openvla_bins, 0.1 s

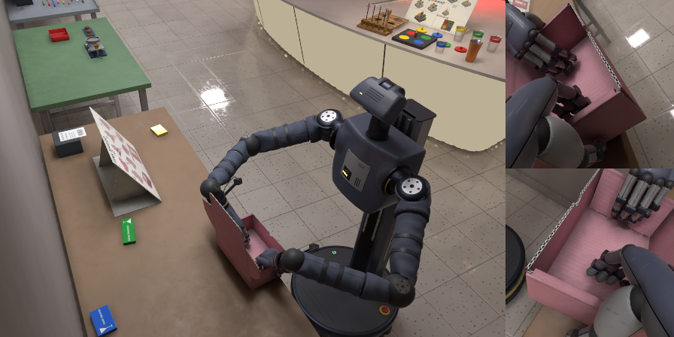R -48 244 1611, 17 60 78, 55 60 -58, 71, tips 15 4 125, 21 90 126, 4 90 125, -12 94 121, -28 92 108. L 69 356 1476, -4 75 66, 54 57 -62, 32, tips 16 -28 123, 21 -74 125, 4 -75 125, -12 -79 122, -28 -73 109. Base. Camera 2045, 3 -77 -64

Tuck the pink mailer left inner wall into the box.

128 128 128 128 128 128 191 128 128 128 128 128 128 128 128 128 128 128 128 128 128 128 128 128 127 125 129 127 56 128 127 128 128 130 128 128 129 128 128 128 128 128 129 128 128 128 128
